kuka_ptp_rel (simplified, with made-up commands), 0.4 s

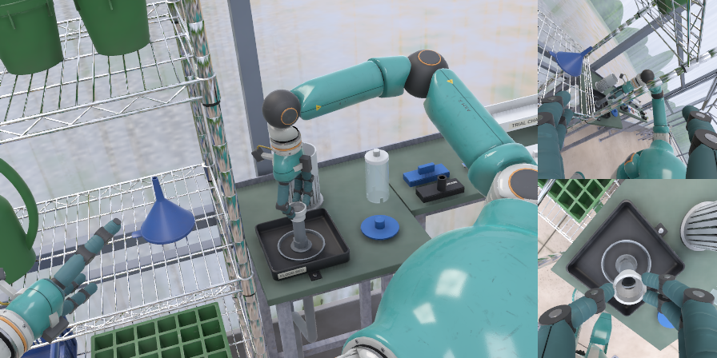R joints 132 59 -84 100 -71 91 -38, 495 -103 117, 2 -4 -100, 30 -95 4, 29, tips 0 -22 144, 12 24 146, -12 24 146. L joints 46 68 44 97 -48 88 -64, 432 348 331, 33 -94 -10, -51 -27 81, 126, tips 0 75 145, 12 -74 147, -12 -74 147. Torso joints 379. Base. Camera -234 573 858, 64 -54 -55, -70 -70 -12

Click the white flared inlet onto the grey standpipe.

R: PTP_REL {A1 0.07, A2 -0.06, A3 -1.65, A4 0.76, A5 -0.25, A6 -1.76, A7 0.26}
R: GRIP(14.9)
L: PTP_REL {A1 0.01, A2 0.00, A3 0.01, A4 -0.05, A5 0.01, A6 0.03, A7 -0.03}
